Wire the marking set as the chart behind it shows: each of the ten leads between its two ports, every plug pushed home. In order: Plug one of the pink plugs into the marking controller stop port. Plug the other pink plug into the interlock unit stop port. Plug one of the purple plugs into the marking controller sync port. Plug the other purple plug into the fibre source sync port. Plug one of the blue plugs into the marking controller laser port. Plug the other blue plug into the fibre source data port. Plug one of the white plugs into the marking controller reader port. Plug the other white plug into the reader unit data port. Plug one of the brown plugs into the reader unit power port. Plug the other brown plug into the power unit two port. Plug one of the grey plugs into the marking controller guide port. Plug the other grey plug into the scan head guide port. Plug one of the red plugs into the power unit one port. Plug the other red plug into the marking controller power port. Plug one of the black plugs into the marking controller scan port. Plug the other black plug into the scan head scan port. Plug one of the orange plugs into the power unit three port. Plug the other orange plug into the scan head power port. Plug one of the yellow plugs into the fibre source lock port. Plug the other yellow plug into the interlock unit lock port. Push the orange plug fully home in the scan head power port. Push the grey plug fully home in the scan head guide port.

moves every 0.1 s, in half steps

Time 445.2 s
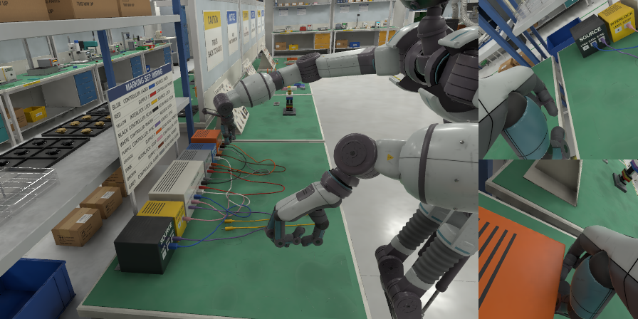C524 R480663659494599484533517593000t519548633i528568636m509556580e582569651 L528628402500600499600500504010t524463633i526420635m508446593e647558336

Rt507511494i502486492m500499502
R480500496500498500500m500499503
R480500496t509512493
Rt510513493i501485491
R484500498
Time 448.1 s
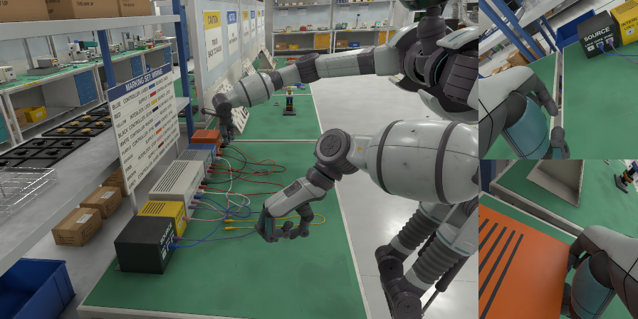C524 R478662659494599484533517593000t515547632i528569636m509556580e581570650 L521633415500600500597500523010t524463633i526420635m508446593e624553338

R503490497t501496500i500503500 L459530598500460500500e314468554
R508480497t503492500i499508499m500499504 L459528596500460500500e316470570
R520466497503500499500t505490500i498512498m500499507 L459526598500460500500
R533458498505500498500t506493501i498509499m500500507e524472525 L460530598500458500500
R554456494510500497500t505497501i499504500m499500507e537466536 L459530602500458500500
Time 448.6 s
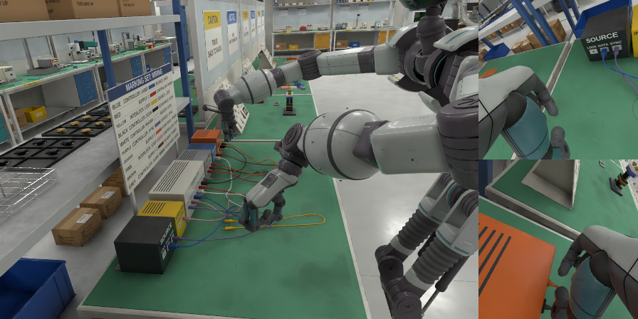C524 R482656658494599486533515593010t520537633i526580635m509555587e585566654 L511641440500600501582499557010t524463633i526420635m508446593e579548356

R581460487516498493500m499500505e550468542 L456530605500456500500
R603468485520486493500t502500500i500499500m500500504e570474552 L453532611500454500500
R612464485517466494500m500500502e594470562 L451532616500452500500e375526644
R616466484510448496500e616468566 L453538617500452500500e391536648
R611462487505436498500m500500501e635468565 L452538619500452500500e409544646
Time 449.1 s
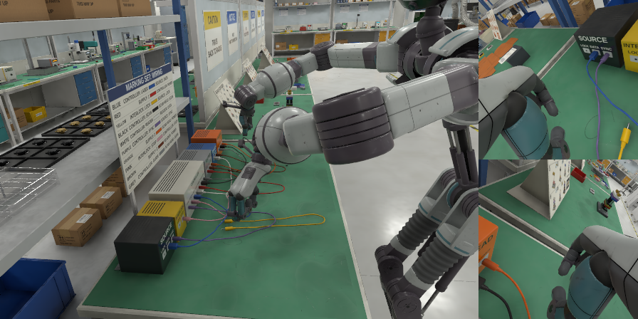C524 R507647654499600500512500599011t524536633i526580635m508554592e606558668 L498650468500600501552499586010t524463633i526420635m508446593e545553390

R604460488501428498500e647472559 L459552602500458500500e432554632
R598462486498426499500e657480550 L469576576499468502500e455562607
R597460485498426499500e663484540 L480582544499480502500e475556572
R597460485498424499500 L491566518
R596458487498424499500 L497538501
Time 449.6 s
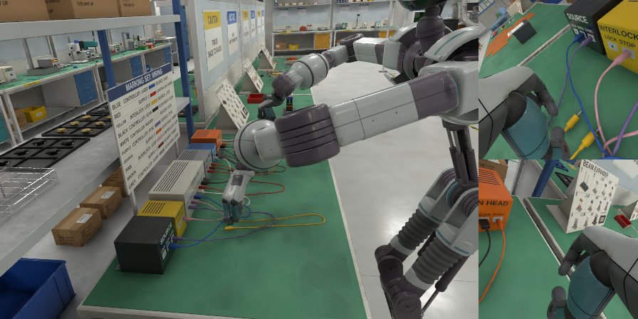C524 R530639651499600501455499589011t524536633i526580635m509554593e645553680 L491665486501600500528500596010t524463633i526420635m508446593e533567415

R596458487498426499500 L501516498
R593460488498426499500
R589464488496428499500
R573470491496440500500
R550478494497458501500
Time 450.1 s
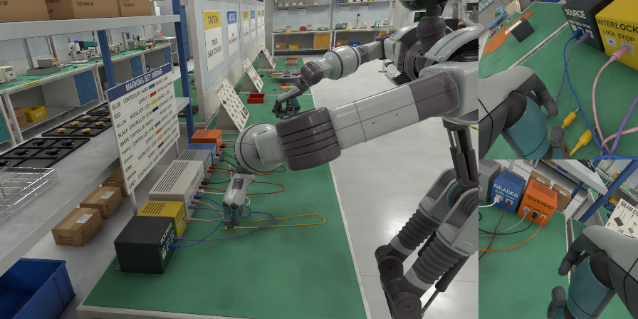C524 R556628647500600500408500540011t524536633i526580635m509554593e686552678 L491669486500600500529500596010t524463633i526420635m508446593e534568415

R527488498497476501500e551508486
Re522508494
hold
hold
R500500500
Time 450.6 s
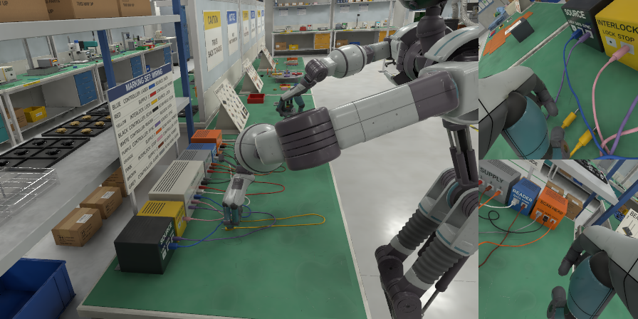C524 R559627647499600499405500530011t524536633i526580635m509554593e693553676 L491669486500600500529500596010t524463633i526420635m508446593e534568415

hold
hold
L502498501
R502500501
hold
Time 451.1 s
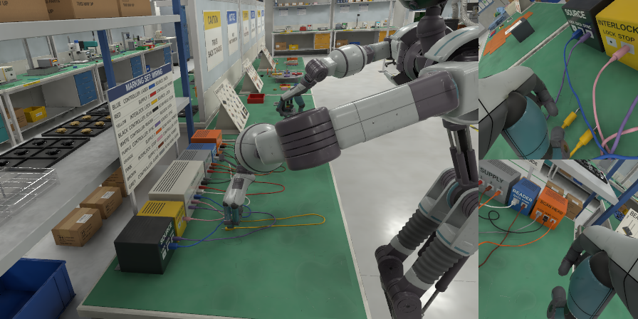C524 R559626647499600499405500530011t524536633i526580635m509554593e693553676 L491668486500600500529500596010t524463633i526420635m508446593e534568415

hold
hold
L500510500
L499522497
L501530498
L500528500499498497500
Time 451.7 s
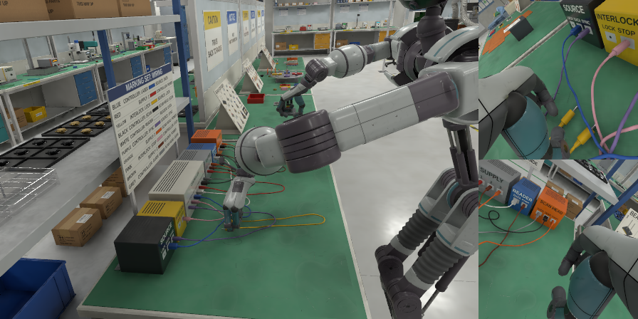C524 R559626647499600499405500530011t524536633i526580635m509554593e693553676 L491672485500600500529500596010t524463633i526420635m508446593e534570415

L500522500
L500514500500500500500
L500506500
hold
hold
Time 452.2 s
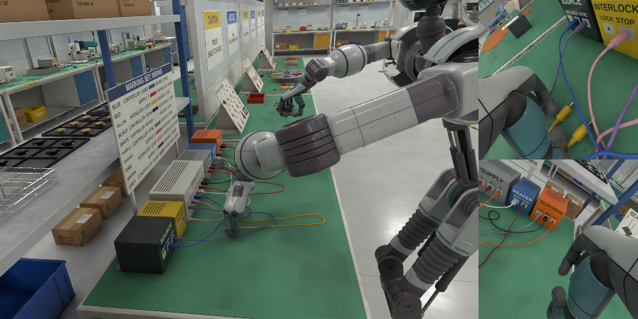C524 R559626647499600499405500530011t524536633i526580635m509554593e693553676 L491675485501600500528500596010t524463633i526420635m508446593e534572416

hold
L500502500
L500504500
hold
Li500500501
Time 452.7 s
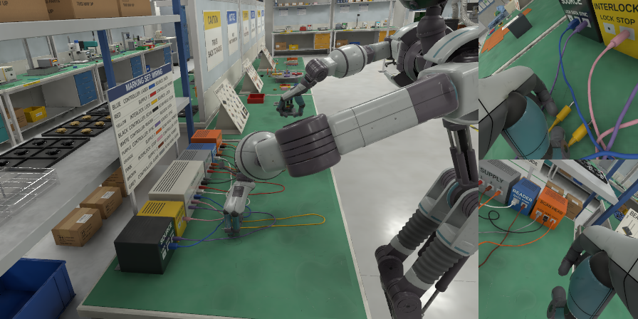C524 R559626647499600499405500530011t524536633i526580635m509554593e693553676 L491676485500600500528500596010t524463633i526420635m508446593e534573416

R498500499
hold
hold
R500500500 Lt500499500i500501501
Lt500496500i501504500
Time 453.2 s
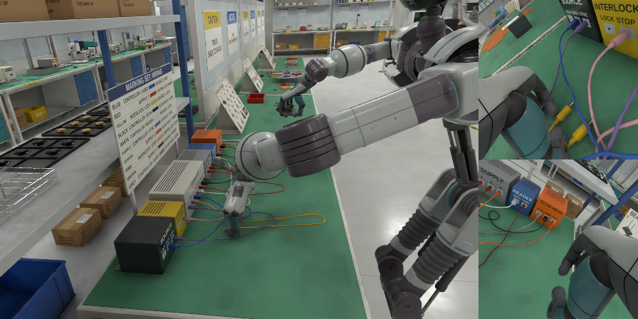C524 R559626647499600499405500530011t524536633i526580635m509554593e693553676 L491675485500600500528500596009t524463633i526421635m508446593e534573416

hold
Lt500496500i500505500
Lt500497500i500504501
Li500504501
Lt500497500i501504501
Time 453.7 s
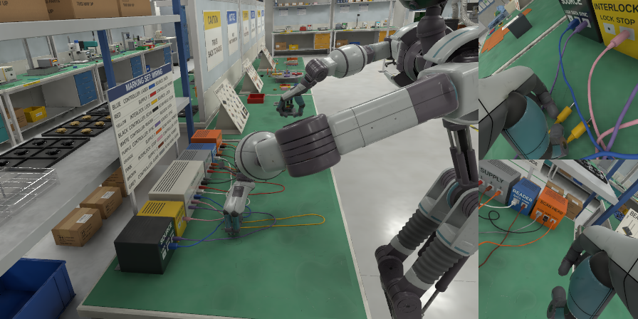C524 R559626647499600499405500530011t524536633i526580635m509554593e693553676 L491676485500600500528500596001t524458633i527427635m508446593e534573416

Lt500497500i501504500
Lt500496500i500504500
Lt500500499i500501500
Lt500497498i500503499m500500498
Lt501495498i501505498m500501496
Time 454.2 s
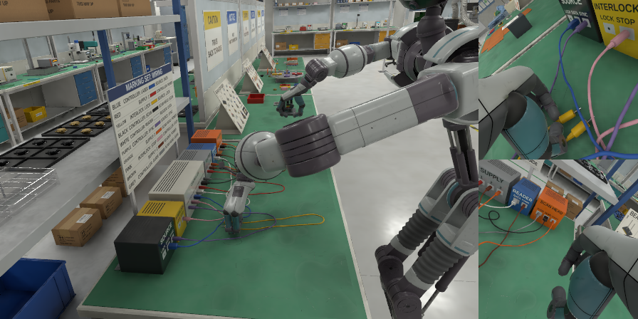C524 R559626647499600499405500530011t524536633i526580635m509554593e693553676 L491676485500600500528500596000t524456633i528431635m508446593e534573416

Lt501494498
L500496500t500497499i500503499m500500496
L500486500i500502500m500500496e498486499
L500470500t500499500m500500496e497478497
L498454499t500498500m500500496e497472490
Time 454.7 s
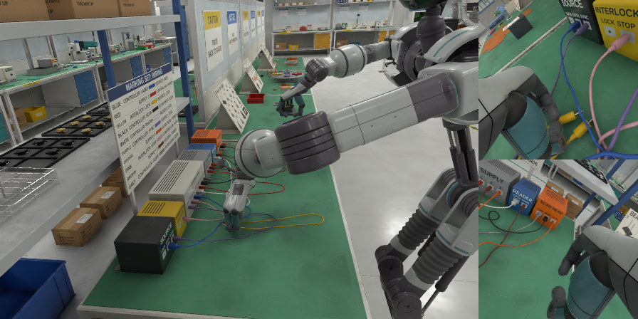C524 R559626647499600499405500530011t524536633i526580635m509554593e693553676 L491673485500600500528500596000t524454632i528433635m508446586e534570416

L497438490500498500500e501468481
L494426478500496500500m500499498e506460470
L484436448500490500500t501497499e514462454
L479460418501484498500i501503499m500499499e521474442
L472478398499480497500e528482436
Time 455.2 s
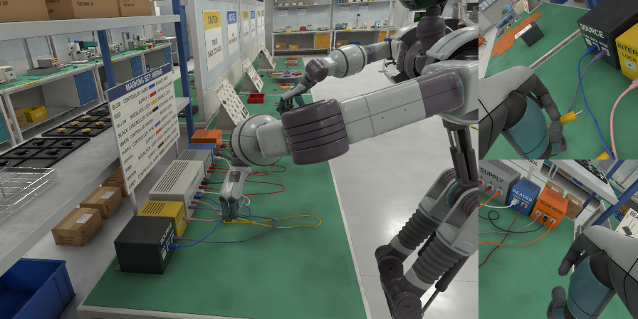C524 R559627647499600499405500530011t524536633i526580635m509554593e693553676 L489658476500600500522500598000t524454633i528433635m508445583e536562406

L468488392500480500500e530488437
L468494392500480500500e530490441
L472498392500480500500t500497499e531494444
L468496399503482499500e531494450
L465504406507484499500e529498456
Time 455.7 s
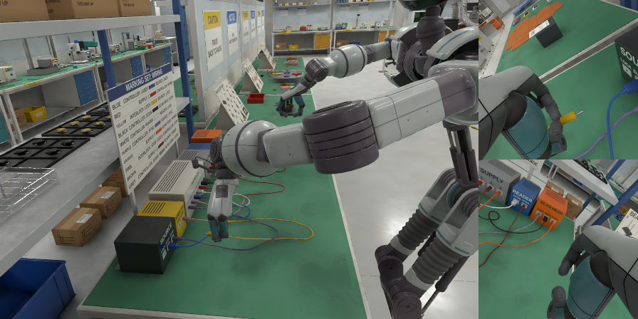C524 R559626647499600499405500530011t524536633i526580635m509554593e693553676 L481656448501600502504498600000t524454633i528433635m508445583e545559391

L461518430514488497500e524506467
L459528458520492497500i500503498e517514479
L466526482520496497500t501497498i500503498m500500499e509514489
L481522494513498499500t500496498i500504498m500500498
L491510501506500500500t501496498
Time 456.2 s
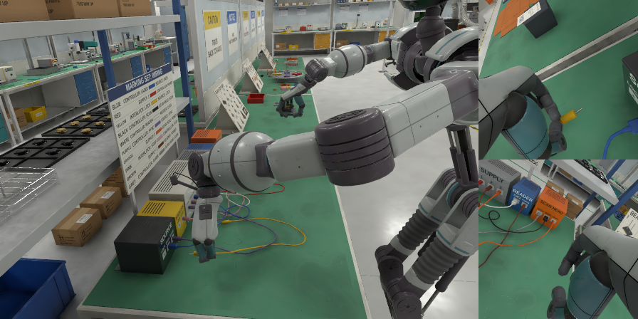C524 R559627647500600499405500530011t524536633i526580635m509554593e693553676 L472662438504599516497484599000t524453633i528434635m508445582e548562386

Lt500497499i500502499
L500498500502500501500
Lm500500501
hold
L497502501
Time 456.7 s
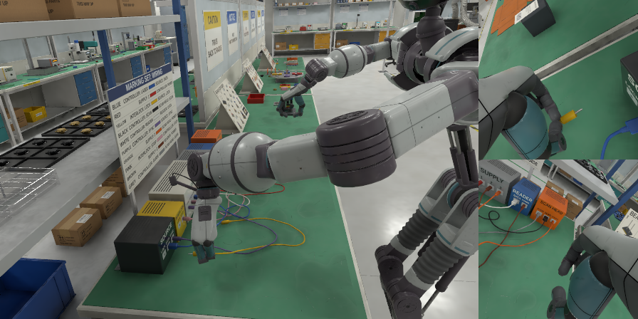C524 R559626647499600499405500530011t524536633i526580635m509554593e693553676 L472662438503598518497483598000t524453633i528434635m508445581e549562385

L490502503500504500500
L480504503500508500500
L466506504500512500500
L455508504500516500500
L453506505500516500500
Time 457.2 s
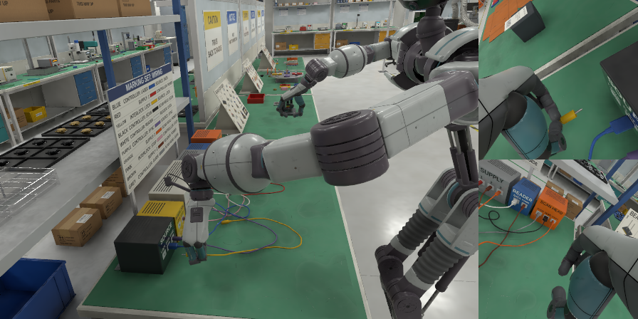C524 R559626647499600499405500530011t524536633i526580635m509554593e693553676 L467663439505598517503482598000t524453633i528434635m508445582e546563389

L457506504500514500500t501497499i501503499m500500501e483498526
L471504503500510500500i501504498m501500500
L482502501500506500500t501496498m500500498
L492502499m500499497
Lt500498499i500502499m500500499
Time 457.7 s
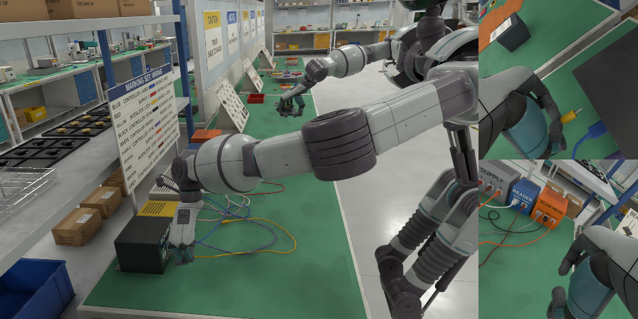C524 R559626647499600499405500530011t524536633i526580635m509554593e693553676 L458664439508598517513482598000t524453633i528434635m509445580e543563393

L500500500499500502500m500500501
Lm500501502
Lm500500502
L496498500
L491498501
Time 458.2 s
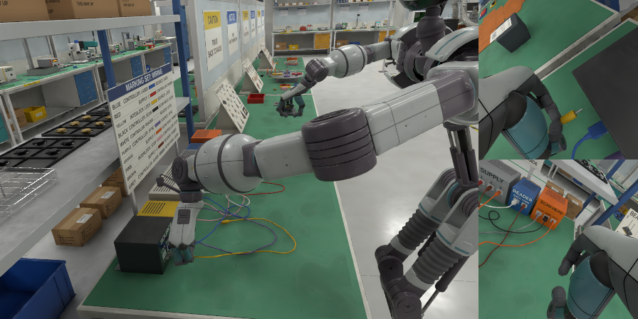C524 R559626647499600499405500530011t524536633i526580635m509554593e693553676 L458664439507598517513482598000t524453633i528434635m509445582e543563393

L486500503500502500500
L481500503
L479500504499502502500
L481500503
L488500504
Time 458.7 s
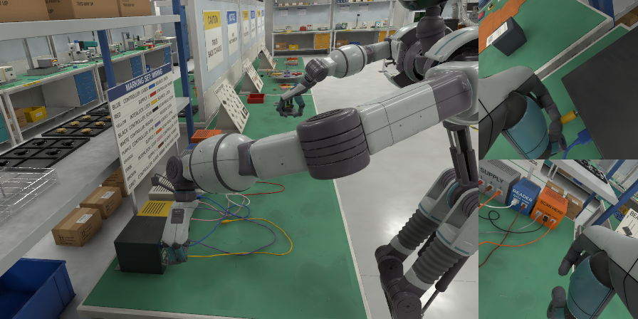C524 R559626647499600499405500530011t524536633i526580635m509554593e693553676 L454664440507598516514483597000t524453633i528434635m509445582e542564396

L491500501
L496500500
hold
Lt501497498i501503498
Lt501496498i501504498m500500499
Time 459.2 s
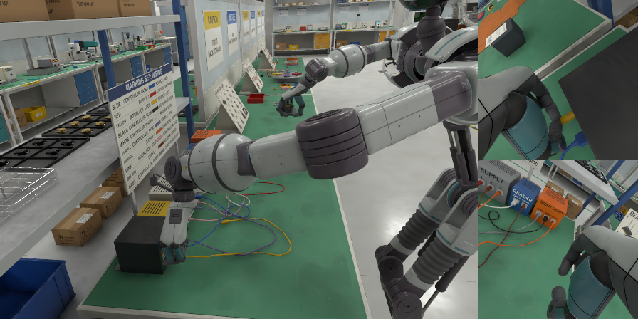C524 R559626647499600499405500530011t524536633i526580635m509554593e693553676 L453664440506598516514483598000t524453633i528434635m509445582e541564397

L497500501t501495497i501505497
L491500501t502492496i501508496
L486500503t502489495i502510494m500500498
L481500503
L481500503i502510494
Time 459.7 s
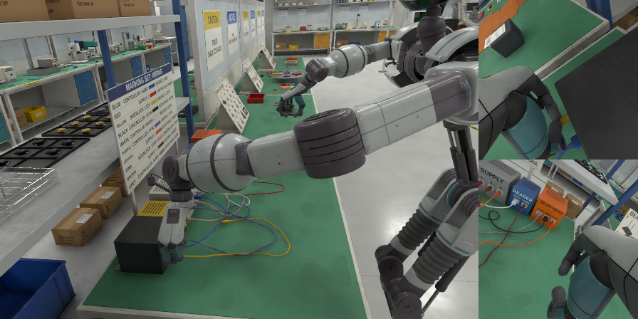C524 R559626647499600499405500530011t524536633i526580635m509554593e693553676 L451664440506598516514483598000t523452633i528434635m509445580e541565399

L477500504t503489494i502511494m500499499
L477500504
L481500503
L477498504
hold
hold
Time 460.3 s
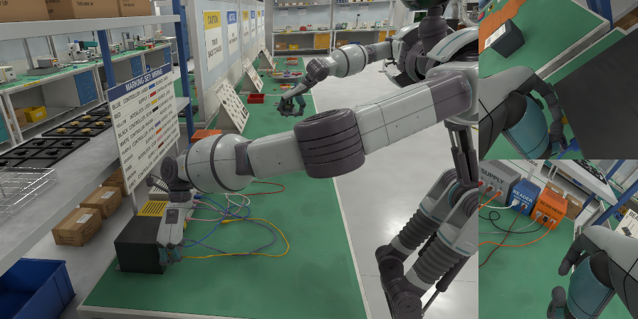C524 R560626646499600499405499530011t524536633i526580635m509554593e693553676 L450664440507598516513483598000t525453634i531435636m509444579e540565400

L483498506
L490498504e499490502
L497498503
L503498503
hold
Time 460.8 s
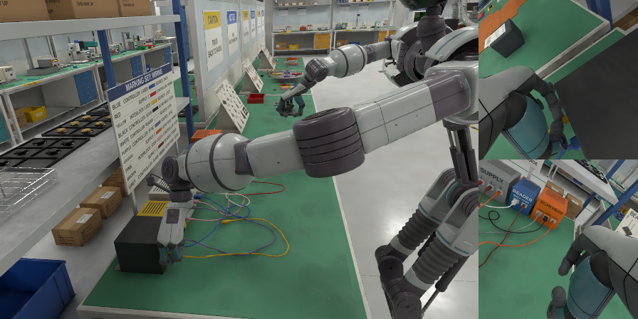C524 R559626647500600499405500531011t524536633i526580635m509554593e693553676 L451664440506598516514483598000t525453634i532434636m509444579e540564399

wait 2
L500500500500500500500
hold
L502500501
hold
L500500500
hold
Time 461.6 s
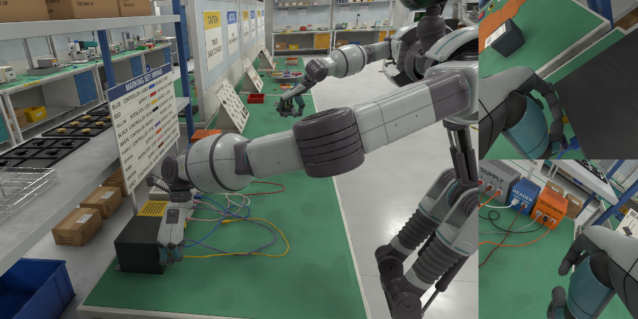C524 R559626647499600499405500530011t524536633i526580635m509554593e693553676 L451664440506598516513483598000t525453634i532434636m509444579e540564399

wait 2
L500500500500500500500t500488494
L502498501t500494496i498506495m500501503
L501498503502502501500t499504498i495493498m500500507
Lt499510500i495487499m500501512
Lt499511500i496486500m500502510
Lm500500506
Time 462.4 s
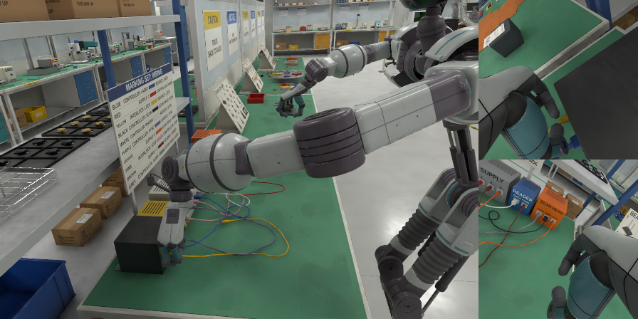C524 R559626647499600499405500530011t524536633i526580635m509554593e693553676 L451664441506598517514482597006t524460633i527423635m509446590e541564399

Lt500503500i499497500m500500503
hold
L502498501
L504490500
L512478498498500499500
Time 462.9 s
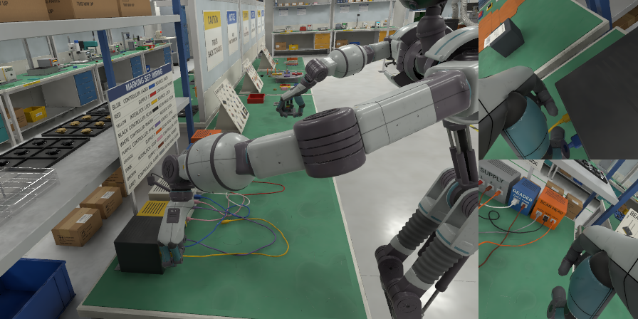C524 R559626647499600499405500530011t524536633i526580635m509554593e693553676 L451663441506598517514482597010t524463633i526420635m509446593e541564398

L526460495496500500500
L545450495492500503500
L575456500482500508500e524466458
L596472513475498507500e516474472
L588486555481496505500e495490507
